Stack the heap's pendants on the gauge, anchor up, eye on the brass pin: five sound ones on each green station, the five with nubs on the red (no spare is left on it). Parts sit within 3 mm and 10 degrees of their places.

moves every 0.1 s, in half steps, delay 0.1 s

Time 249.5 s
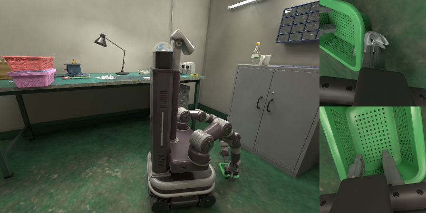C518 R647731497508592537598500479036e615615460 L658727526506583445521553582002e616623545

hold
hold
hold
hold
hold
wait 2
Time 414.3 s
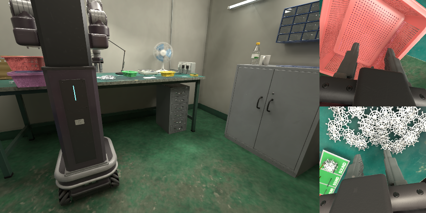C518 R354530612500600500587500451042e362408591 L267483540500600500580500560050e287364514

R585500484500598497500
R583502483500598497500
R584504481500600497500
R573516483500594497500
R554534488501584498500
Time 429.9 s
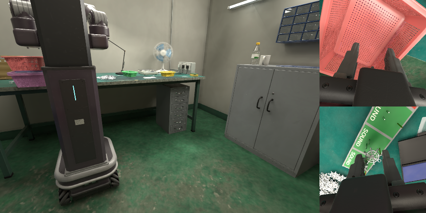C518 R309533612500600500407500537036e340421582 L266483540500600500580500560050e288364513

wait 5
R503498500
hold
hold
hold
R501498498500498500500
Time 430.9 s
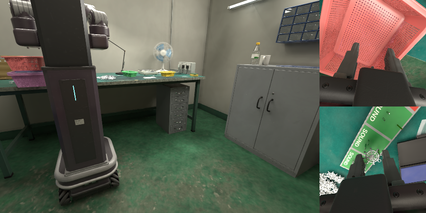C518 R309533613500600500406500535036e340422582 L266483540500600500580500560050e288364513

R501500498
R500502497500498500500
R498504496
R500506497
R500506497
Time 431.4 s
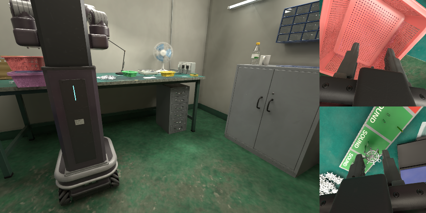C518 R308534612500600500406500534036e339422582 L266483540500600500580500560050e288364513

R502506497
R502508497
R501508498
R501508498
R503508500
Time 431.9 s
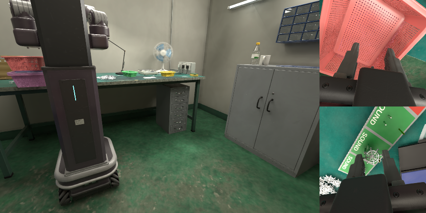C518 R308536612501600500406501534036e339424582 L266483540500600500580500560050e288364513

R503508500
R501508498
R501510498
R501510498
R502508501
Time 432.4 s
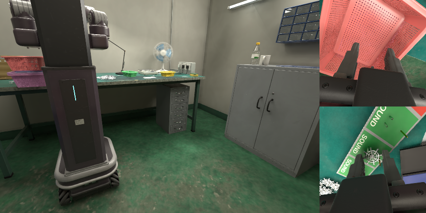C518 R308539612501600500406501534036e339427582 L266483540500600500580500560050e288364513

R502506501
R501508498
R501508498
R501504498
R503500500
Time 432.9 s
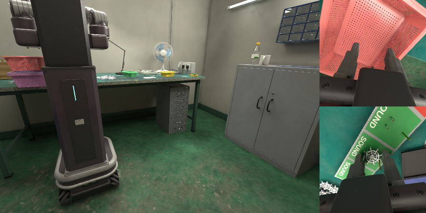C518 R308542612500600500406500534036e338430582 L266483540500600500580500560050e288364513

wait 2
R501498498
hold
R501498498500500500510
R501498498502500501505
hold
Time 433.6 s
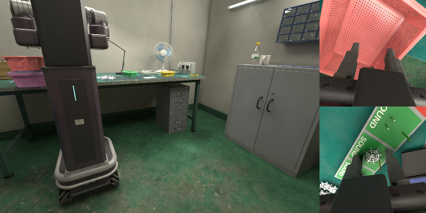C518 R308542612500600500406500534046e338430582 L266483540500600500580500560050e288364513

hold
R503488500
R503470500
R501456498
R501452498
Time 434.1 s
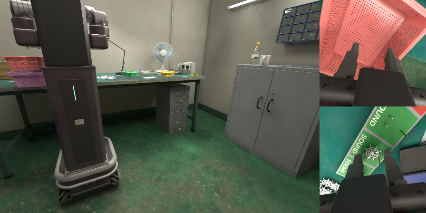C518 R308538612500600501406500534041e339427582 L266483540500600500580500560050e288364513

R506458499498504499500
R512470501497512500500
R530482503499536502500
R560492503499568502500
R578496504497590500500
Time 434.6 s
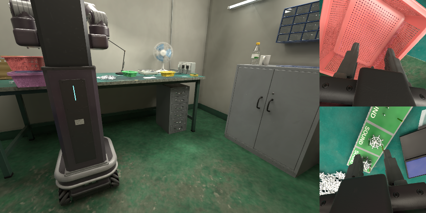C518 R313530613499600500414499552041e341418582 L266483540500600500580500560050e288364513

R584498506497598500500
R584498506496598499500
R582498504496596499500
R582500504496596499500
R582500504494598498500
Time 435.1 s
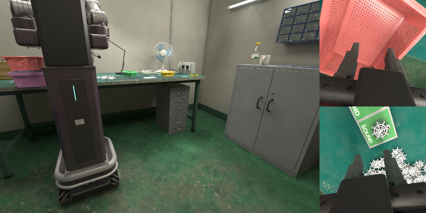C518 R335530614497600498488502599041e353412588 L267483540500600500580500560050e288364513

R582500504494598498500
R582500504494596498500
R582498504494596495500
R582498504494596495500
R581502506492596497500
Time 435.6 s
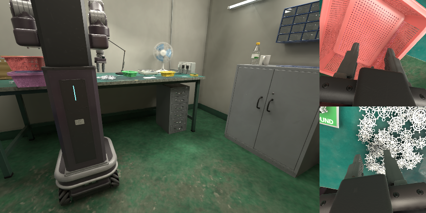C518 R357530616495600495572507569041e368409593 L267483540500600500580500560050e288364513

R579508505492596497500
R568522504492590494500
R549538502494580495500
R530540500495564496500
R518528499497542498500
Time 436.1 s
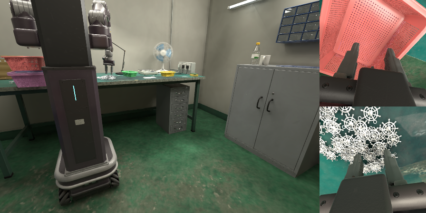C518 R374537618493599493600507493041e382413599 L267483540500600500580500560050e288364513

R508514499498522499500
hold
R500500497
hold
R501498498500500500500
R501500498499500502500
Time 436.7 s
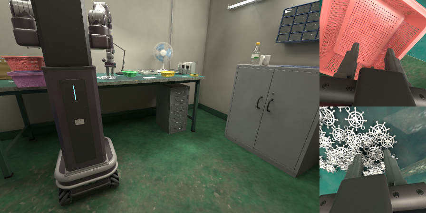C518 R376540618493599493597506478041e384417600 L267483540500600500580500560050e288364513

R501504498501498506500
R500506497500498507500e510508507
R501506498
R501506498
R500506497
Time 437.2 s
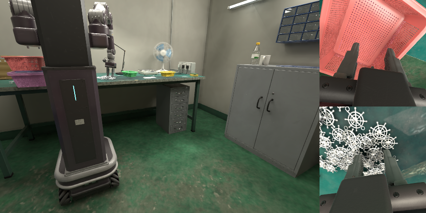C518 R376541618489599492597509479041e385418602 L267482540500600500580500560050e287364514

R500506497
R501506498
R501504498
hold
R500500497
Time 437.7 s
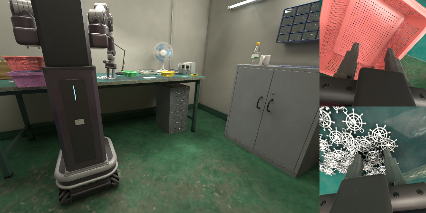C518 R376543618489599492597509479041e385420602 L267483540500600500580500560050e287364514

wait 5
R498498499
hold
hold
hold
R501498498500500500490
hold
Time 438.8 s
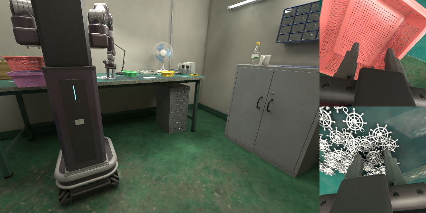C518 R376543618489599492597509479041e385420602 L267483540500600500580500560050e287364514

hold
hold
R500496497
R500492497
R500482497
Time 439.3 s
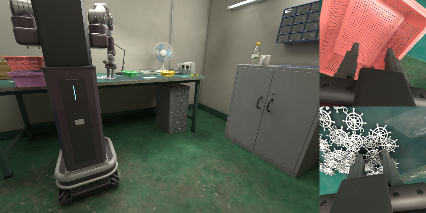C518 R376543618489599492597509479035e385420602 L267483540500600500580500560050e287364514

R501470498
R501460498
R500456497
R498460499
R500472500
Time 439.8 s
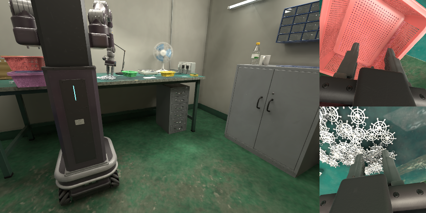C518 R376535618489599492597509479035e385412600 L267483540500600500580500560050e287364514

R501484498
R501492498
hold
hold
R497482498503500500500 L504494511506510505500
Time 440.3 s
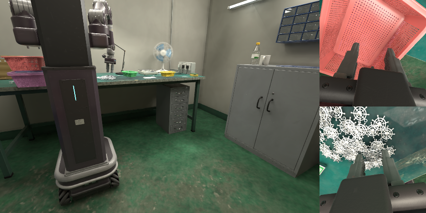C518 R376531618489599492597509479035e385409599 L267483540500600500580500560050e287364514

R494462498506498499500 L510486530516522512500
R492434497512492494500 L514476561535530524500e543486477
R490414497520488487500 L518466589553534535500e550490470
R475402503533486490500 L515460606560542540500
R453398512546484499500 L507458620557552543500
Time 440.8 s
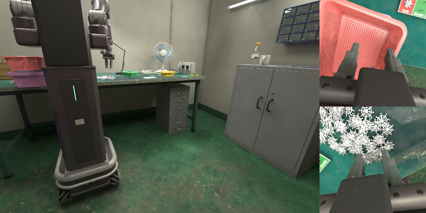C518 R374519618494600501599506485035e382396592 L269478553485596525590503543050e294362511

R443416525545484504500 L505468606544556538500
R446448535535488507500 L502480567526552532500
R449464541530490510500 L504488538514546528500
R449468541529490512500 L505488526511544528500
R434464550534494518500 L509486524513556535500
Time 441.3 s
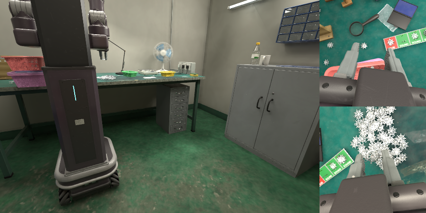C518 R361500625489593535599512500035e377383578 L270471576478575563596526502050e295364515

R416458567538496526500 L513484522516570542500
R407454573534502541500 L524482515521580546500
R408454566526510558500 L532480507525582547500
R422454546514510568500 L540478500531580546500
R438456526500504573500 L546478499536580545500
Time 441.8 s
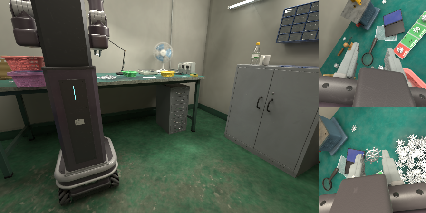C518 R339489642464572560591541506035e373386578 L275467581499558581563563455050e287367517

R455460503487498573500 L545480504542578544500
R467464480475492569500 L540482510547574543500
R475464453466484562500 L535482514552570544500
R478464433461478555500 L529482515555564544500
R480466410455472549500 L529484515559560542500
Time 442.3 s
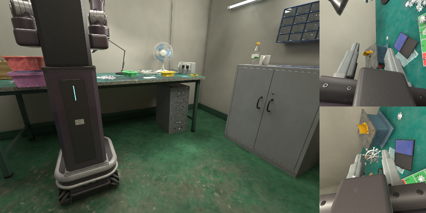C518 R327479640426545549550586496035e378390584 L286462583540533585495594466050e274376521

R480466394452468544500 L530486513561556542500
R477466382451462538500 L530488510564550538500
R474466375451458535500 L530490510563546536500
R469462381454452531500 L531492509561540532500
R464458395458446529500 L532494507561536526500
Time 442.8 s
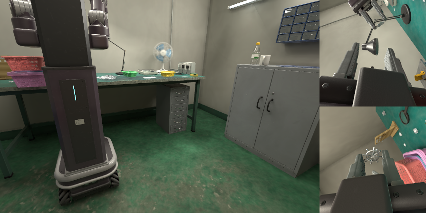C518 R321470612404525507522592466035e382390586 L294459587572511568457584532050e267388530

R460456417469446524500 L531496506553532520500
R458458443483450522500 L531496506544526515500
R464466465491462518500 L534496508530520510500
R476476479496476512500 L536498509515514506500
R488486489500488507500 L525498507505508504500
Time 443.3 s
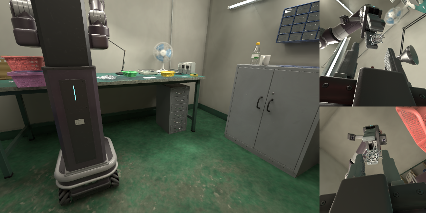C518 R310459593408503460522586454035e373395589 L302458590588500548459552575050e268396538

R499494494500496503500
R501498498
hold
hold
R501500498
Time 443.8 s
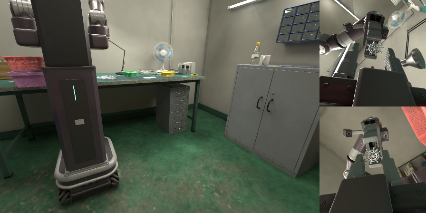C518 R308458592410500456522586455035e371396590 L305458591590500544461550577050e270396540

hold
R501500498 L503498500
hold
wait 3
L504500501
L508502503
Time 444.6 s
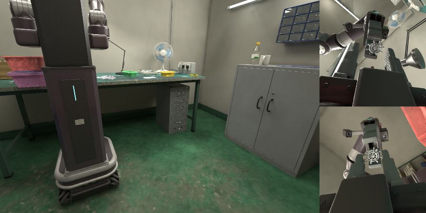C518 R308458592410500456522586455035e371396590 L306458591590500545461550577050e270396540

L509500504
L510498503
L510498503
L510498503
L510498503
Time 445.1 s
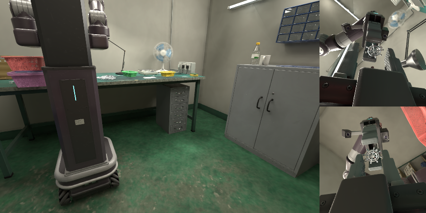C518 R308458592410500456522586455035e371396590 L308459592590500544461550577050e272397541

L509500502
hold
L503498500
R501498498
hold
hold
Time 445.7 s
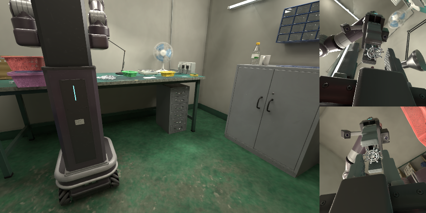C518 R308458592410500456522586455035e371396590 L309459593590500545461550577050e273397542

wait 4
L501498498500500500480
hold
L501498496
hold
R501498498
hold
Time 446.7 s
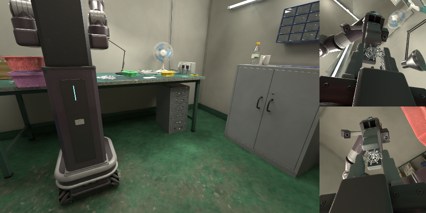C518 R308458592410500455523586455036e371396590 L309459593589501545461550577034e273396542

hold
R501498498500500500515
hold
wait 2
R503498500500502500500 L501494498
R514498505498506499500 L500476497505500504500
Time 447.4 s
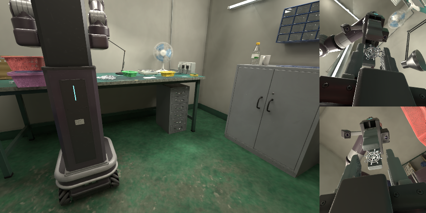C518 R308458592410500456523586455051e371396590 L309459593590500545461550577034e273396542

R529500515498512499500 L498448496511498506500
R547508531505528494500 L494404495520498513500
R559520545511542488500 L491366496531498521500
R555528557522548484500 L490352493538496526500
R542530567533546480500 L490350493542496527500
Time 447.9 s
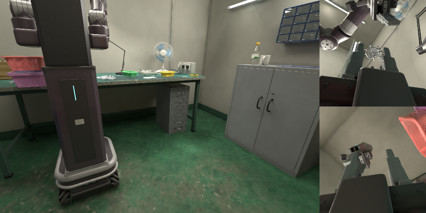C518 R319461600403507479516588455051e380393589 L307435593588504547454530584034e278382532

R531532579541542476500 L486350495545498529500
R525530587545538474500 L481352498547498531500
R521528591546534472500 L471358508547494531500
R518526592547532471500 L457380520544492528500
R516526588547528468500 L434450540525492517500
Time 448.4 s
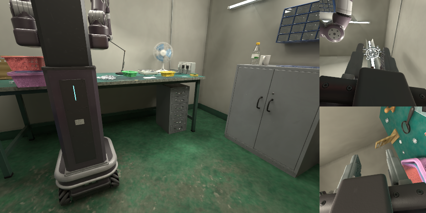C518 R327469623406528521525596484051e386389587 L302396593584508553449480584034e290364512

R514526581546526462500 L421528555504492501500
R511526571543522457500 L438596546484492485500
R509524557539518455500 L465632523468490473500
R513522540537512451500 L484632511457476465500
R515522524534508448500 L491616508452460461500
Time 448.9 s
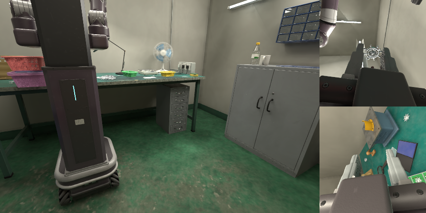C518 R330477643426543552557581513051e381389584 L287413603580507559441493581034e279373522

R518520513528504446500 L489602512452444464500
R520524503521500443500 L482592517453430469500
R524524491515496444500 L476588522454422478500
R531526479509492444500 L474590521454418488500
R541526469501488446500 L475596513450420503500e565480504
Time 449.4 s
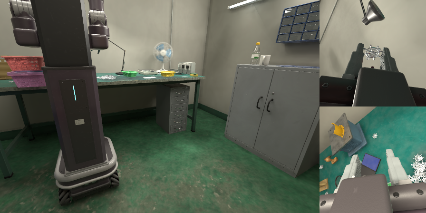C518 R336484644453561563588539527051e375387579 L282440608537519591413540527034e282373522

R549528459493486447500 L480604503444426515500e569486512
R559530449483490452500 L487612488434440518500e561496522
R568536441473494459500 L495614476426456512500e547508531
R569538445463502469500e506492495 L506614469422476501500e522518547
R569542452459508479500 L510614467423490489500
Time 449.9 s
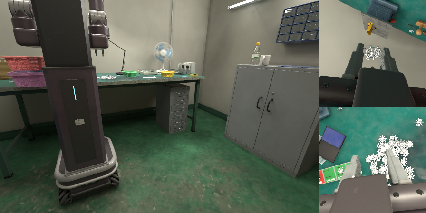C518 R352493631479584549594504533051e375382574 L278469607485569571413525457034e297372527

R567552468456512482500 L506622469425494483500
R564568488452514484500 L506636472423492479500
R553580503452510487500 L504644478435492480500
R541588509457504487500 L502646484454490485500
R531584506472502491500 L500636487472492491500
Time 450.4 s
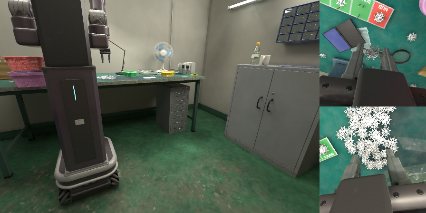C518 R367511627496599511597501524051e378391585 L280506600497599512419505441034e293391548

R523574503486504495500 L500620490485496496500
R516554499495504496500 L499588492493498500500
R510534500 L499556494
R504516501 L498526499
R501506498500500500500 L498508499
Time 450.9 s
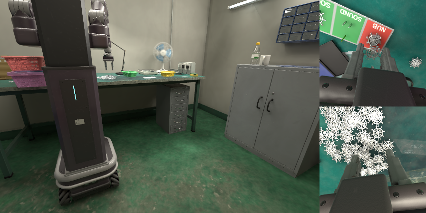C518 R372527629500600500598500521051e379407596 L280531599500600500422500438034e290416560

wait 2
R498496499
hold
L500498497500498500500
L500500497500488500500
L498500496500476500500
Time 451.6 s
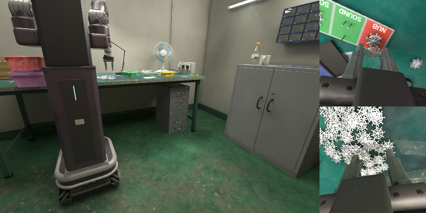C518 R372527629500600500598500521051e379408596 L280532599500600500423500437034e290417560

L496500495500472500500
L496500495500476500500
L498500496500486500500
L502500497
L502502497
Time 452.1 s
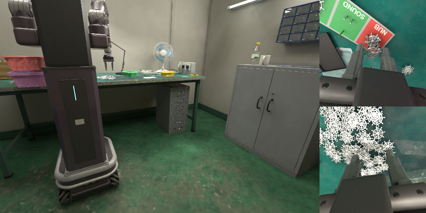C518 R372527629500600500598500521051e379408596 L279532599500600500436500423034e289418560

L502504497
L502504497
L504504495
L504506495
L502506497
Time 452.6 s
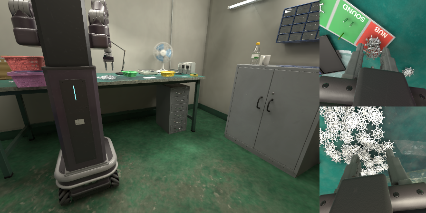C518 R372527629500600500598500521051e379408596 L280534598500600500436500423034e290419560

L501506498
L498508499
L498508499
L500508497
L501506498
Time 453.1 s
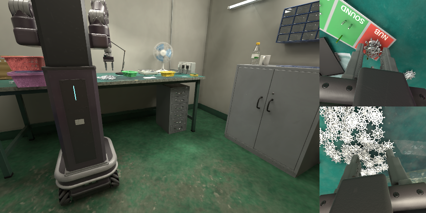C518 R372527629500600500598500521051e379408596 L280537598500600500436500423034e290421560

L500506500
L498506499
L500508497
L500508497
L500506497
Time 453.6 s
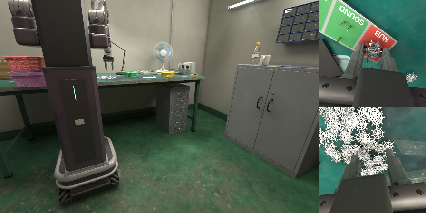C518 R372527629500600500598500521051e379408596 L280539598500600500436500423034e290423561

L500504497
hold
hold
R501498498500500500489 L500498500500500500510
L500498500500500500507
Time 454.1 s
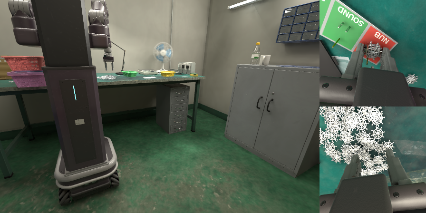C518 R372527629500600500598500521051e379408596 L280540598500600500436500423034e290424561

hold
L500498497
hold
L500488497
L500472497
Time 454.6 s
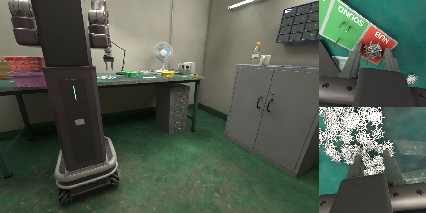C518 R372527629500600500598500521040e379408596 L280540598500600500436500423041e290424561

R500498497 L500462497
L500460497
L501454498
L501448498
L500438497
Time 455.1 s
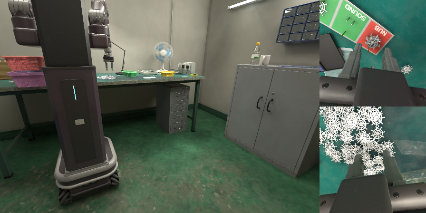C518 R372527629500600500598500521040e379408596 L280529598500600500436500423041e290416559

R500498497500502500500 L498428499
R499514459493528502500 L498422499
R497536408484566505500 L500422497
R500546387479582504500 L500422497500494500500
R500546397479576501500 L500422497498486499500
